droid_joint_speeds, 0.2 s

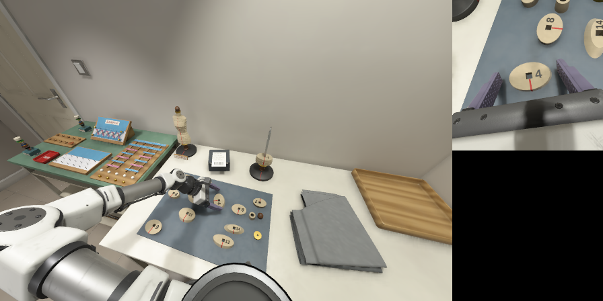R joints -87 101 119 113 35 41 88, 631 109 39, 19 -68 -70, -96 -27 0, 92. Torso joints 650. Base. Head 9 40. Camera 254 13 652, 75 12 -65, 15 -99 0

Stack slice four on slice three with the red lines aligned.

[0.06, -0.09, 0.08, -0.03, 0.07, -0.08, 0.00, 0.16, -0.002, 0.000, 0.000, 0.00, 0.00, 0.00]
